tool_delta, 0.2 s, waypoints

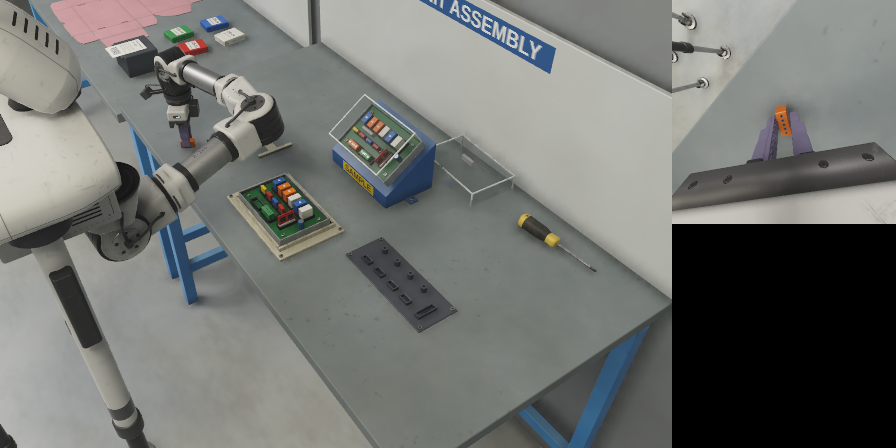R -407 1020 1441, 0 100 0, -4 0 100, 18. Base. Camera 1044, -1 68 74, 100 1 0

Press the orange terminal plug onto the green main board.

R500500500500500500482 B500500500
